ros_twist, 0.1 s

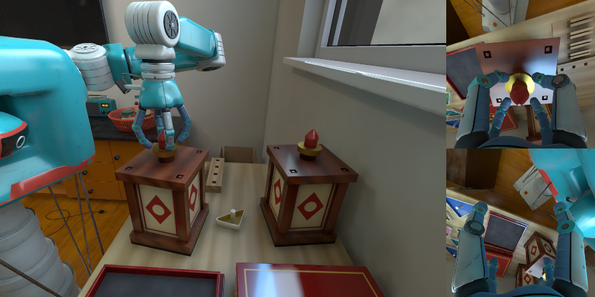R 245 -66 343, 0 0 -100, -9 100 0, 126, tips 0 -73 123, 72 0 123, 0 72 123, -72 0 123. L 331 237 245, -1 0 -100, -84 54 0, 53, tips 0 33 123, 33 0 123, 0 -33 124, -33 0 123. Base. Camera 646 -58 427, -45 78 -43, 86 51 2

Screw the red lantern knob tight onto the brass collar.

right_twist: {linear: {x: 0.000, y: 0.000, z: 0.000}, angular: {x: 0.00, y: 0.00, z: 0.00}}
right_gripper: {position: 0.126}
right_thumb: {thumb_x: 0.000, thumb_y: 0.000, thumb_z: 0.000}
right_index: {index_x: 0.000, index_y: 0.000, index_z: 0.000}
right_middle: {middle_x: 0.000, middle_y: 0.000, middle_z: 0.000}
right_ring: {ring_x: 0.000, ring_y: 0.000, ring_z: 0.000}
left_twist: {linear: {x: -0.007, y: 0.009, z: 0.161}, angular: {x: 0.00, y: 0.00, z: 0.00}}
left_gripper: {position: 0.060}
left_thumb: {thumb_x: 0.000, thumb_y: 0.000, thumb_z: 0.000}
left_index: {index_x: 0.000, index_y: 0.000, index_z: 0.000}
left_middle: {middle_x: 0.000, middle_y: 0.000, middle_z: 0.000}
left_ring: {ring_x: 0.000, ring_y: 0.000, ring_z: 0.000}
cmd_vel: {linear: {x: 0.000, y: 0.000}, angular: {z: 0.00}}
